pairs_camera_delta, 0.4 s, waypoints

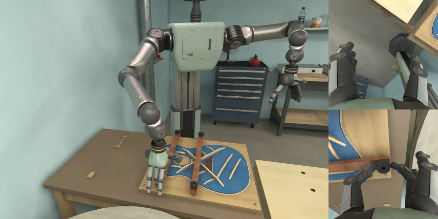R -17 289 812, 3 91 41, -28 40 -87, 32, tips 0 -25 144, 23 79 145, 0 25 147, -23 78 144. L 655 -56 1050, 3 91 42, -98 10 -14, 126, tips 0 76 145, 23 -74 147, 0 -74 147, -23 -74 147. Base. Camera 670, -3 -91 -41

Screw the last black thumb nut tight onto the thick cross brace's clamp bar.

R: position x=+0 y=-1 z=-1 rotation rx=-1.7 ry=-42.9 rz=-19.0 grip=+6 thumb thumb_x=+0 thumb_y=-3 thumb_z=+0 index index_x=+0 index_y=+15 index_z=-9 middle middle_x=+0 middle_y=+3 middle_z=+0 ring ring_x=+0 ring_y=+15 ring_z=-8 | L: position x=+0 y=+0 z=+0 | base forward=+0 left=+0 turn_left=+0.0
